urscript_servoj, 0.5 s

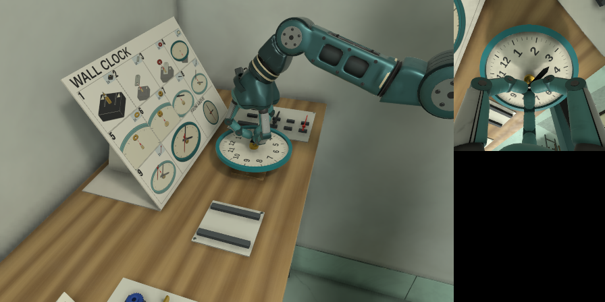R joints -47 22 85 13 -68 161, 396 369 931, 0 0 -100, -42 -91 0, 7, tips 0 -12 136, 10 6 137, -11 6 137. Torso joints 793. Base. Camera -207 576 1354, 79 -19 -58, -24 -97 -2
servoj([-0.8164, 0.3767, 1.4761, 0.2215, -1.1918, 2.8071])
rq_move(243)
set_thumb([0.000, -0.012, 0.136])
set_index([0.010, 0.006, 0.137])
set_middle([-0.011, 0.006, 0.137])
set_torso([0.793])
set_base([0.000, 0.000, 0.0000])

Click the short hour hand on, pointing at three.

servoj([-0.8133, 0.3686, 1.4353, 0.2232, -1.1376, 2.8050])
rq_move(255)
set_thumb([0.000, -0.007, 0.133])
set_index([0.004, 0.002, 0.132])
set_middle([-0.004, 0.002, 0.131])
